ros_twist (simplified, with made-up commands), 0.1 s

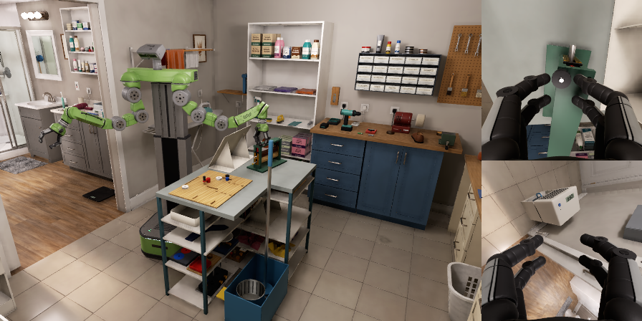R 546 -553 266, 56 -43 -70, 56 -43 71, 53, tips 19 -34 146, 18 35 146, -18 35 146, -18 -34 146. L -30 750 207, 0 0 -100, -34 -94 0, 33, tips 19 24 147, 18 -25 147, -18 -25 146, -18 24 147. Base. Camera 2126 1155 896, -91 -24 -35, -25 97 1

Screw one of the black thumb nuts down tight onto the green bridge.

right_twist: {linear: {x: 0.000, y: 0.000, z: 0.000}, angular: {x: 0.00, y: 0.00, z: 0.00}}
right_gripper: {position: 0.053}
right_thumb: {thumb_x: 0.000, thumb_y: 0.000, thumb_z: 0.000}
right_index: {index_x: 0.000, index_y: 0.000, index_z: 0.000}
right_middle: {middle_x: 0.000, middle_y: 0.000, middle_z: 0.000}
right_ring: {ring_x: 0.000, ring_y: 0.000, ring_z: 0.000}
left_twist: {linear: {x: -0.007, y: -0.039, z: 0.000}, angular: {x: 0.01, y: 0.01, z: 2.18}}
left_gripper: {position: 0.033}
left_thumb: {thumb_x: 0.000, thumb_y: 0.000, thumb_z: 0.000}
left_index: {index_x: 0.000, index_y: 0.000, index_z: 0.000}
left_middle: {middle_x: 0.000, middle_y: 0.000, middle_z: 0.000}
left_ring: {ring_x: 0.000, ring_y: 0.000, ring_z: 0.000}
cmd_vel: {linear: {x: 0.000, y: 0.000}, angular: {z: 0.00}}
